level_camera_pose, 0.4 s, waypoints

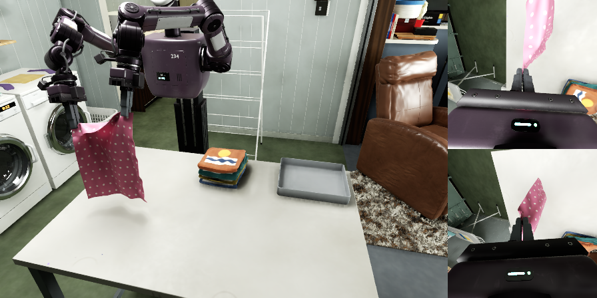R -476 389 825, 18 90 -41, 20 37 91, 3. L -292 331 783, -13 93 -35, 20 37 91, 2. Base. Camera 1513, -1 51 86, 100 1 0
R381597456518590459520537591003 L427583446487593465520537591002 B500500500

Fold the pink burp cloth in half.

R381597456518590459520537591004 L427583446487593465520537591004
